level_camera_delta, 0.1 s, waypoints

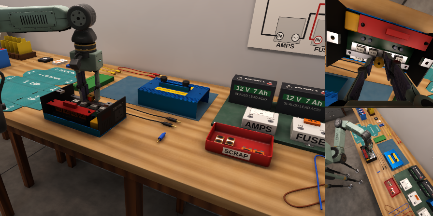R -229 336 742, 0 100 0, -98 0 19, 32. Base. Camera 1209, 1 45 89, 100 -3 0

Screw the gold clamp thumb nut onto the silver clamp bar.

R500500500500389499500 B500500500
